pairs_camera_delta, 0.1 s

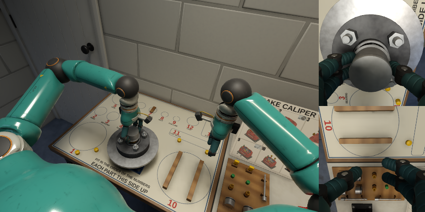R 180 141 597, -5 75 66, 40 -59 70, 28, tips 0 -23 145, 12 22 147, -12 22 146. L -109 112 705, -4 73 68, -42 61 -67, 44, tips 0 30 145, 12 -30 146, -12 -31 147. Base. Camera 710, 5 -74 -67

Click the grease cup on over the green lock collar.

R: position x=+0 y=+0 z=+0 thumb thumb_x=+0 thumb_y=+0 thumb_z=+0 index index_x=+0 index_y=+0 index_z=+0 middle middle_x=+0 middle_y=-1 middle_z=+0 | L: position x=-1 y=+12 z=+11 rotation rx=+0.0 ry=+0.1 rz=+0.0 grip=-15 thumb thumb_x=+0 thumb_y=-31 thumb_z=-12 index index_x=+0 index_y=+26 index_z=-8 middle middle_x=+0 middle_y=+27 middle_z=-8 | base forward=+0 left=+0 turn_left=+0.0
